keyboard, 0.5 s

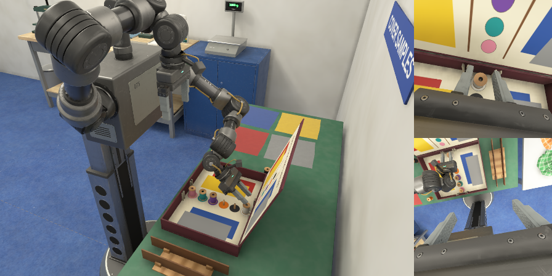R -87 390 747, 0 100 0, -37 0 -93, 110. L 164 862 855, 69 65 -32, -42 0 -91, 38. Base. Camera 1752, 0 56 83, 100 0 0

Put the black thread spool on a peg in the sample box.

L> d7 r21 w50 i5 e7 j6
